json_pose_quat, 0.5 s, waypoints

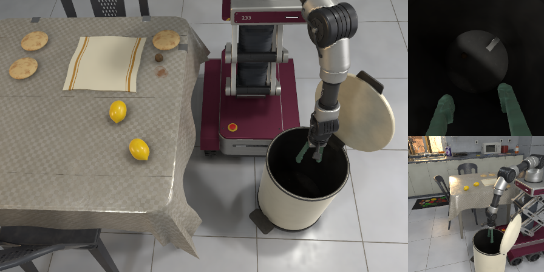R 529 212 487, 1 0 -100, 5 -100 0, 62. Camera 1163 -106 1745, -50 -8 -86, -5 100 -6
{"arm": {"position": [0.529, 0.212, 0.487], "rotation": [0.001, -1.000, -0.025, -0.005], "gripper": 0.062}}

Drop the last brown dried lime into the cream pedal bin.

{"arm": {"position": [0.526, 0.171, 0.671]}}
